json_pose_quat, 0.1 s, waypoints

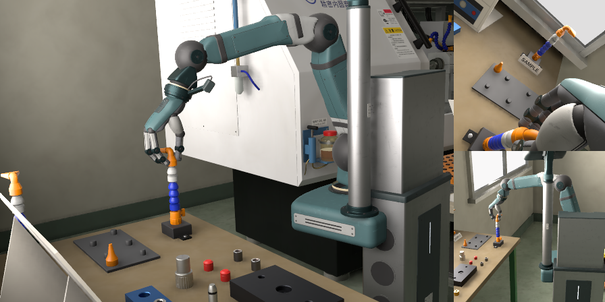R 229 503 183, -7 -18 -98, 34 92 -19, 15, tips 14 31 124, 22 61 124, 4 61 125. Base. Camera -684 1230 415, 70 -69 -19, -71 -70 -5
{"arm": {"position": [0.229, 0.503, 0.183], "rotation": [0.018, -0.177, -0.980, 0.094], "gripper": 0.015, "thumb": [0.014, 0.031, 0.124], "index": [0.022, 0.061, 0.124], "middle": [0.004, 0.061, 0.125]}, "base": [0.000, 0.000, 0.000]}

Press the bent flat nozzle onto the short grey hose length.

{"arm": {"position": [0.228, 0.503, 0.170], "rotation": [0.014, -0.174, -0.980, 0.093], "gripper": 0.000, "thumb": [0.018, 0.059, 0.113], "index": [0.020, 0.045, 0.118], "middle": [0.004, 0.052, 0.121]}}
